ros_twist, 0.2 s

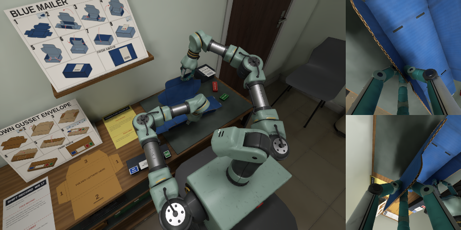R 624 -201 236, 13 29 -95, -99 13 -10, 0, tips 0 -10 145, 5 3 145, -4 3 146. L 459 -136 57, 35 -3 -94, 93 -10 35, 0, tips 0 8 146, 5 -4 146, -5 -4 146. Base. Camera -42 234 862, 57 -29 -77, -52 -85 -6

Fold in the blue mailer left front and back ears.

right_twist: {linear: {x: 0.025, y: -0.010, z: -0.014}, angular: {x: 0.07, y: 0.11, z: 0.01}}
right_gripper: {position: 0.042}
right_thumb: {thumb_x: 0.000, thumb_y: 0.000, thumb_z: 0.000}
right_index: {index_x: 0.000, index_y: 0.000, index_z: 0.000}
right_middle: {middle_x: 0.000, middle_y: 0.000, middle_z: 0.000}
left_twist: {linear: {x: -0.030, y: 0.012, z: -0.002}, angular: {x: -0.01, y: 0.02, z: -0.05}}
left_gripper: {position: 0.042}
left_thumb: {thumb_x: 0.000, thumb_y: 0.000, thumb_z: 0.000}
left_index: {index_x: 0.000, index_y: 0.000, index_z: 0.000}
left_middle: {middle_x: 0.000, middle_y: 0.000, middle_z: 0.000}
cmd_vel: {linear: {x: 0.000, y: 0.000}, angular: {z: 0.00}}
